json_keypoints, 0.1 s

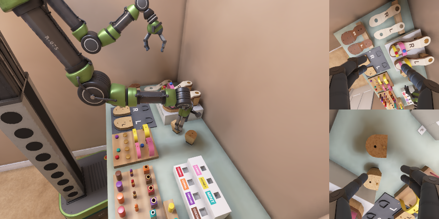R 585 -325 930, 0 0 -100, -85 -52 0, 71, tips 0 -44 145, 12 44 147, -12 44 146. L 604 81 1211, 0 0 -100, 75 -66 0, 74, tips 0 46 145, 12 -45 147, -12 -45 147. Base. Camera 188 -795 1539, 39 66 -64, 88 -47 5
{"right": {"points": [586.0, -325.2, 1050.0, 624.1, -301.3, 929.9, 546.7, -348.9, 930.2], "thumb": [0.0, -44.3, 145.1], "index": [11.5, 43.5, 146.5], "middle": [-11.5, 43.8, 146.4]}, "left": {"points": [603.4, 80.6, 1331.0, 639.3, 49.6, 1211.1, 568.5, 111.6, 1210.8], "thumb": [0.0, 46.2, 145.4], "index": [11.5, -45.0, 146.7], "middle": [-11.5, -45.0, 146.7]}, "base": [0.0, 0.0, 0.000]}

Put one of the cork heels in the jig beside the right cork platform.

{"right": {"points": [623.2, -362.1, 1044.6, 665.1, -343.2, 924.7, 581.9, -381.2, 924.5], "index": [11.5, 44.2, 146.5], "middle": [-11.5, 44.6, 146.4]}, "left": {"points": [603.7, 80.7, 1330.8, 639.6, 49.6, 1210.9, 568.7, 111.8, 1210.7], "thumb": [0.0, 46.1, 145.4], "index": [11.5, -45.3, 146.7], "middle": [-11.5, -45.3, 146.7]}}
